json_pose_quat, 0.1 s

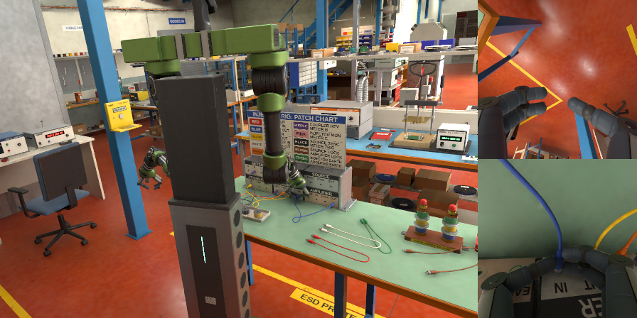R 493 -227 29, 28 6 -96, 14 98 10, 5, tips 0 -9 126, 12 14 130, -12 12 131. L 302 560 113, 25 11 -96, -42 91 0, 27, tips 0 22 130, 12 -22 131, -12 -21 131. Base. Camera -1106 -548 838, 88 35 -33, 34 -94 -9
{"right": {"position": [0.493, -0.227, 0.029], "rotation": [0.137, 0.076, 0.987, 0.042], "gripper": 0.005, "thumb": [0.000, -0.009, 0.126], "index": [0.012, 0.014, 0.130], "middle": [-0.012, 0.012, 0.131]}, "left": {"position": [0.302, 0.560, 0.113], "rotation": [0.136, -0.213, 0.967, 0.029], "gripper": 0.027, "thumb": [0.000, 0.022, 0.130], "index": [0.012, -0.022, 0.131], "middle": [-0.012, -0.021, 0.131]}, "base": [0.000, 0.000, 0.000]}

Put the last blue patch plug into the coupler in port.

{"right": {"position": [0.494, -0.227, 0.029], "gripper": 0.026, "thumb": [0.000, -0.023, 0.129], "index": [0.012, 0.022, 0.131], "middle": [-0.012, 0.022, 0.130]}, "left": {"position": [0.302, 0.560, 0.112], "thumb": [0.000, 0.023, 0.130]}}
